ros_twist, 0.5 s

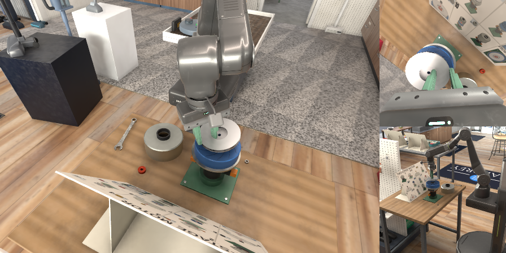R 507 180 208, -13 12 -98, 70 -69 -18, 32. Base. Camera 884 291 614, -67 -28 -69, -42 91 4

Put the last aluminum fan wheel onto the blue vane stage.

twist: {linear: {x: 0.000, y: -0.002, z: -0.022}, angular: {x: -0.02, y: -0.03, z: 0.00}}
gripper: {position: 0.000}
cmd_vel: {linear: {x: 0.000, y: 0.000}, angular: {z: 0.000}}
